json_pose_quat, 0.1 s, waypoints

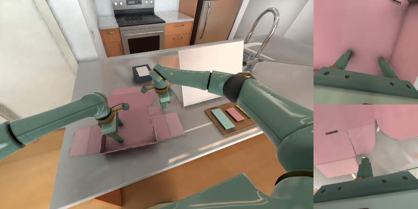R 533 -204 32, -1 -14 -99, 100 -9 1, 0. L 457 44 16, -2 -21 -98, -99 11 0, 80. Base. Camera 123 -25 521, 65 -22 -73, -32 -95 0
{"right": {"position": [0.533, -0.204, 0.032], "rotation": [0.051, 0.738, 0.671, -0.049], "gripper": 0.000}, "left": {"position": [0.457, 0.044, 0.016], "rotation": [0.077, 0.663, -0.741, 0.070], "gripper": 0.080}, "base": [0.000, 0.000, 0.000]}

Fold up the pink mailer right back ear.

{"right": {"position": [0.533, -0.202, 0.007], "rotation": [0.050, 0.744, 0.665, -0.050]}, "left": {"position": [0.458, 0.046, 0.007], "rotation": [0.075, 0.663, -0.742, 0.070]}}
